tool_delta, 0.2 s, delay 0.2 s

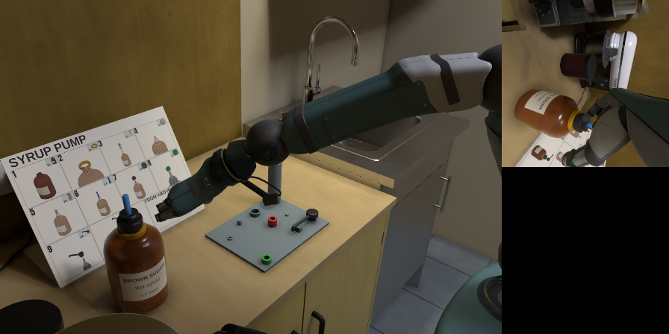R -140 473 703, -44 67 60, -76 8 -65, 41, tips 15 5 125, 15 78 126, 6 44 74. Camera 1500, 0 48 88, 100 0 0

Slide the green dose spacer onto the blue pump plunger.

R561421517506502508481t500516500i500493500m500500501
